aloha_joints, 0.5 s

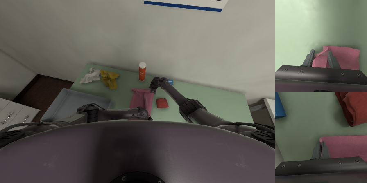R joints 31 9 -36 42 -29 -52 -20, 565 -157 39, 17 -5 -98, -95 25 -18, 4. L joints 30 7 -94 79 -58 -54 133, 212 -56 49, 0 0 -100, 25 97 0, 40. Torso joints 944. Base. Head 0 62. Camera 120 -1 856, 47 0 -88, 0 -100 0
[0.532, 0.124, -1.638, 1.375, -1.018, -0.946, 2.316, 0.37, 0.545, 0.159, -0.633, 0.734, -0.504, -0.914, -0.351, 0.04, 0.944, 0.000, 0.000, 0.000, 0.001, 1.082]

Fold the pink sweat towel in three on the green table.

[0.595, 0.152, -1.545, 1.508, -1.272, -0.975, 2.415, 0.46, 0.547, 0.157, -0.631, 0.731, -0.507, -0.915, -0.351, 0.00, 0.944, 0.000, 0.000, 0.000, 0.000, 1.082]
